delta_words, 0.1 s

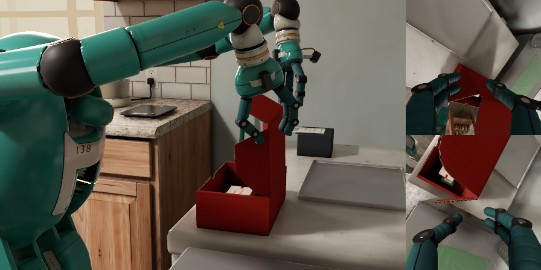R 131 207 918, 27 93 23, 91 -33 24, 38, tips 0 -28 146, 12 27 147, -12 27 147. L 220 196 1185, 6 93 -35, 22 -36 -91, 46, tips 0 32 145, 12 -31 146, -12 -31 146. Base. Camera 435, 0 23 97, 100 1 0

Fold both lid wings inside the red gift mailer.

R left 2 down 13 away 13 tipright 1 open 1t500500500i500499500m500500500 L left 13 down 21 near 8 ccw 1 tipright 1 close 1t500501500i500500500m500500500 B500500500
